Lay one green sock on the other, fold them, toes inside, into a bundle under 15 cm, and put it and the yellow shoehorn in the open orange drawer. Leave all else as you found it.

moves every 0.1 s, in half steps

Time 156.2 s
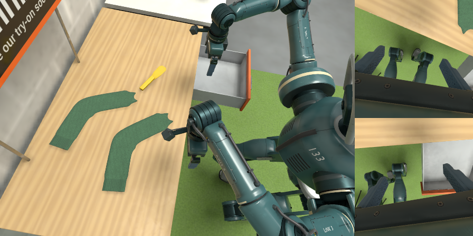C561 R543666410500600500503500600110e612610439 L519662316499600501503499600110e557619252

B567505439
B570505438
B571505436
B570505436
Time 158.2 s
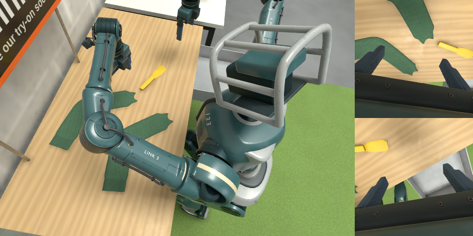C561 R522666453500600500548500588110e596610448 L458662380500600501547499588110e462619305

L436536454500496500500
R500500500500500500488 L430540449500496500488
L426542446500494500500e481524453
R500500500500500500490 L423542446500494500490e484522458
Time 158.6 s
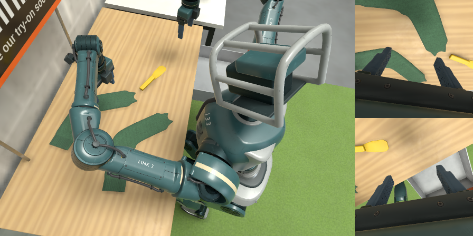C561 R522666454500600500548500588086e596610448 L442671369500600501544499590086e458624295

L425540444e486522462
R500500500500500500490 L425542444500496500491
L423540446500494500500
R500500500500500500490 L423542446498494501491
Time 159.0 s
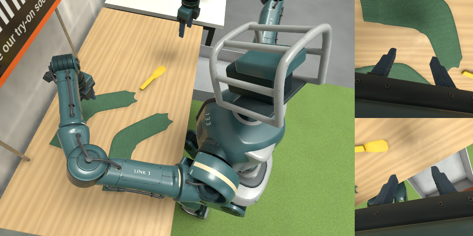C561 R522666454500600500548500588067e596610448 L427679357500600501541499591068e455630288

L426542446498494501500
R500500500500500500492 L426542446500494500490
L423542446500494500500e495524487
R500500500500500500494 L424540447500496500493e495520496
